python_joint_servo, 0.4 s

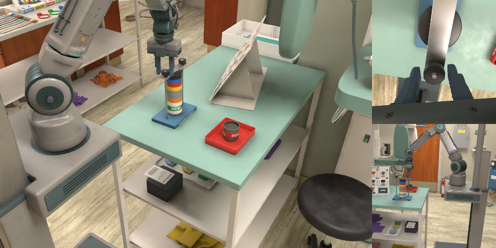R joints 38 30 40 114 -27 45 3, 510 -45 221, 1 0 -100, 25 -97 0, 38. Torso joints 603. Base. Camera -455 -750 820, 69 44 -57, 54 -84 0
arm.servo_j([0.662, 0.526, 0.701, 1.994, -0.474, 0.783, 0.058])
arm.gripper.move(0.038)
torso.move(0.603)
base.move(0.000, 0.000, 0.000)

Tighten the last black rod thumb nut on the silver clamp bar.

arm.servo_j([0.805, 0.615, 0.911, 1.985, -0.646, 0.864, -0.696])
